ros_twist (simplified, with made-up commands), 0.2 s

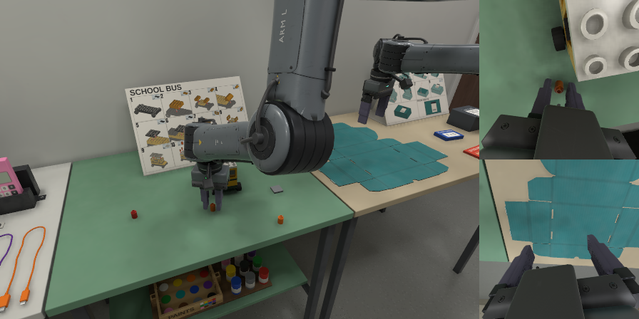R 170 -290 965, 0 0 -100, 0 -100 0, 94. L 272 286 803, 0 0 -100, -71 -71 0, 27. Base. Camera -282 600 1332, 69 -51 -51, -60 -80 0

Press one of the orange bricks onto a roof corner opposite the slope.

right_twist: {linear: {x: 0.000, y: 0.000, z: 0.000}, angular: {x: 0.00, y: 0.00, z: 0.00}}
right_gripper: {position: 0.094}
left_twist: {linear: {x: 0.000, y: 0.000, z: -0.015}, angular: {x: 0.00, y: 0.00, z: 0.00}}
left_gripper: {position: 0.027}
cmd_vel: {linear: {x: 0.000, y: 0.000}, angular: {z: 0.00}}
